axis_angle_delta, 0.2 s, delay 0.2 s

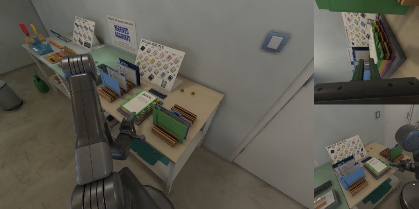R 344 -317 866, 59 -80 -6, -12 -1 -99, 12. Base. Head -44 45. Camera -110 -58 1462, 50 -49 -71, -70 -72 0

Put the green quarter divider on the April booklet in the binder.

position: -0.6 -0.6 9.5; rotation: -0.60 0.46 0.65 5.7; gripper: 1.8
base: 0.0 0.0 0.0
